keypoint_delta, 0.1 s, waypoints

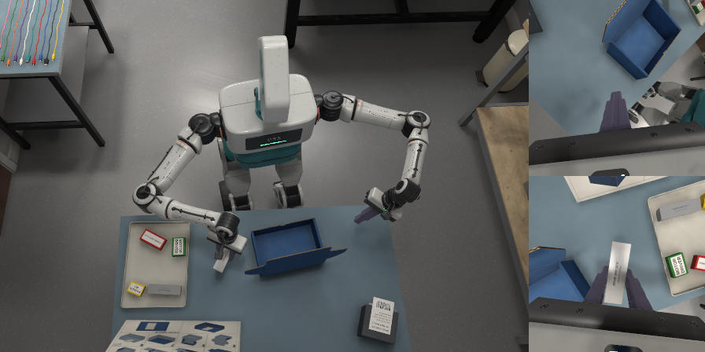R -104 1528 327, -8 98 -16, -91 -1 42, 35. L 381 1484 450, -41 91 -9, -82 -33 47, 0. Base. Camera 1654, 2 92 39, 100 -2 0

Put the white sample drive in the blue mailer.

R551501510481501517541501479 L499500500 B500500500
